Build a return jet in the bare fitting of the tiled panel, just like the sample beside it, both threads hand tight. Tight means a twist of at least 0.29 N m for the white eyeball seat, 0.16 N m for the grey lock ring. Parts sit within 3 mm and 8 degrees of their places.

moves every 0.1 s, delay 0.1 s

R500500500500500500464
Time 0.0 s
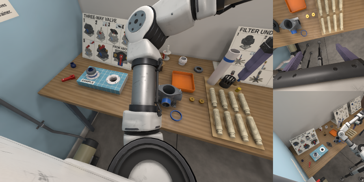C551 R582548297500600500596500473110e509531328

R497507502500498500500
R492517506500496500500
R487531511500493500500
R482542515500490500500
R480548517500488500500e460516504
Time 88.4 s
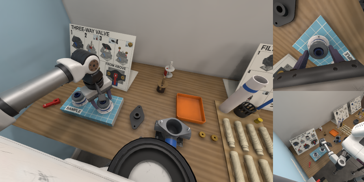C551 R463611322500600500428500431066e423545241

R500500500500448500500e499501500
R500500500500466501500
Re499502501
R500500500500498500500
hold
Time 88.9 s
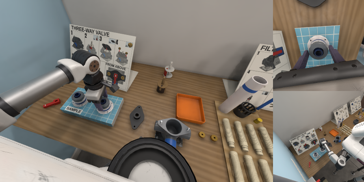C551 R463611322500600500489500401066e423545242

R500500500500500500481
R500500500500501500500
hold
R500500500500502500500
R500500500500502500500
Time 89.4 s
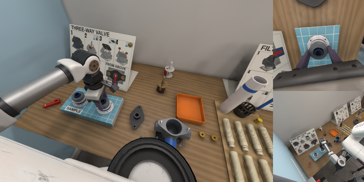C551 R463611322500600500488500401056e423546242

R500500500500502500500
R500500500500505500500
R500500500500521500500
R500500500500539500500
R500500500500550500500
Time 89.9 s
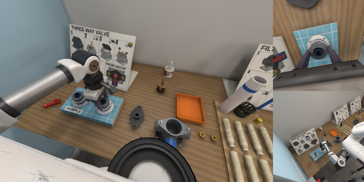C551 R463611322500600500475500403056e422547242

R500500500500554500500
R500500500500555500500
R500500500499556500500
R500500500499556500500
R500500500500556499500
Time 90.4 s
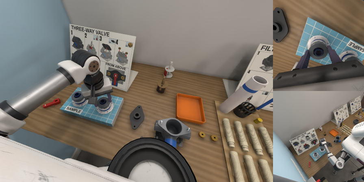C551 R463611322500600500407500462056e420557243

R500500500500555499500
R500500500500555500500
R500500500499555500500
R500500500499556500500e500499501
R500500500500556500500
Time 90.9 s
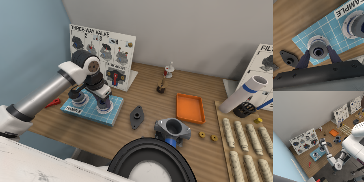C551 R463611322500600500423500564056e418565245

R500501500499556499500
R500500500499556499500e500497499
R500500500499555500500e500492497
R499500500499555500500
R499500500499553500500e499503500
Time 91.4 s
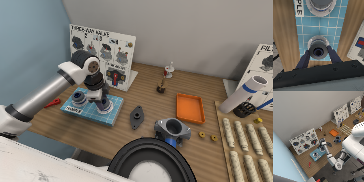C551 R463611322500600500510500600056e418564245

R500500500499542500500e501490499
R500500500500528501500
R500500500500520501500
R499500500500518500500
R499500500499518500500
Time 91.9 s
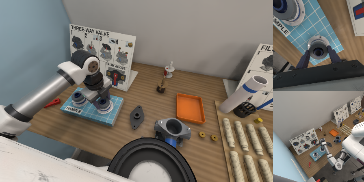C551 R463611322500600500564500577056e418564244

R499500500499521500500
R500500500500533500500e500501501
R500500500500546501500e501491499
R500500500500554501500
R499500500500552500500e499506500
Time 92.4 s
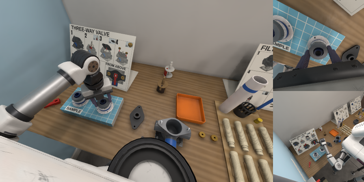C551 R463611322500600500596500529056e418565245

R499500500500534500500
hold
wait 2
R500500500500500501515
R500500500500499500510
R499500500500498500500
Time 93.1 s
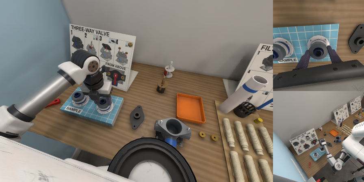C551 R463611322500600500599500489056e418566245

hold
R499500500500498500500
R500500500500495500500
R501500500500479500500
R501500500500461501500
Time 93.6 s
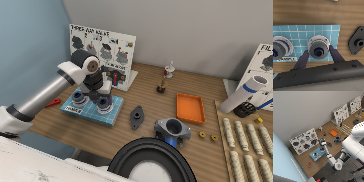C551 R463611322500600500600500496066e418566245

R500500500500449500500
R500500500500446500500
R500500500500445500500
R500500500500444500500
R500500500501444500500
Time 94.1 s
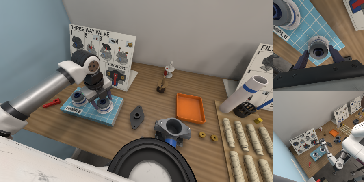C551 R463611322500600499565500576066e419559244

R500500500501444500500
R500500500500445500500
R500500500500445500500
R500500500500445500500
R500500500500444500500e504487498
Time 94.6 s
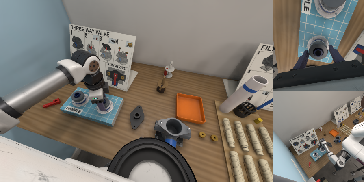C551 R463611322500600500473500596066e421550242

R500500500500444500500e501496499
R500500500501444500500
R500500500500445500500e500501500
R500499500500445500500e500500500
R500500500500444500500e499504502
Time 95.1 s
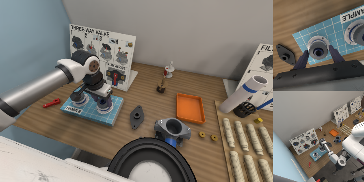C551 R463611322501600499405501531066e423545242

R500500500500444501500e499501500
R500500500500444501500e499500499
R500500500500445500500e499503500
R500500500500445500500
R500500500501444500500e501499500
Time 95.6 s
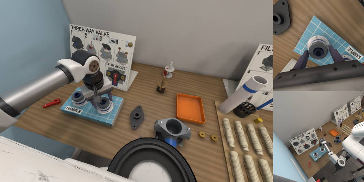C551 R463612322500600499421500438066e422546242

R500500500500444501500e499501500
R500500500500448500500
R500500500500466500500
hold
R500500500500498500500
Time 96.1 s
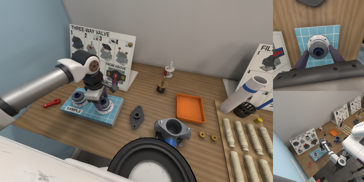C551 R463612322500600500489500401066e423544241

hold
R500500500500500500481
R500500500500501500500
R500500500500502500500
hold
R500500500500502500500
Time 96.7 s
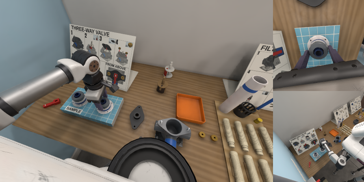C551 R463612322500600500488500401057e423544241

hold
R500500500500505500500
R500500500500521500500
R500500500500538500500
R500500500500549500500
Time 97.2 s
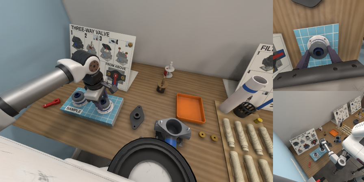C551 R463612322500600500475500403056e423545242

R500500500500553500500
R500500500500555500500
R500500500500555500500
R500500499499555500500
R500500499499555500500
